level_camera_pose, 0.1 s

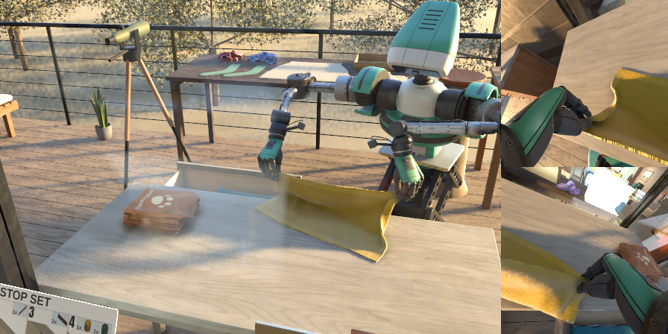R 68 815 1546, 16 98 -13, -62 0 -79, 0, tips 15 39 126, 21 54 127, 6 50 127, -13 47 122, -28 49 109. L 457 793 1345, -6 98 20, -32 -21 92, 0, tips 14 -40 125, 21 -55 127, 3 -55 127, -12 -47 122, -27 -49 109. Base. Camera 1733, -2 45 89, 100 4 0
R517704636516598487438500421000t500500500i500500500m500500500r500500500l500500500 L614698586494598520468479592000t500500500i500500500m500500500r500500500l500500500 B500500500

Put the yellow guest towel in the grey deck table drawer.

R516709634515598488440499420000t506549474i497473487m500486492 Lt506459477i498525488m502514493
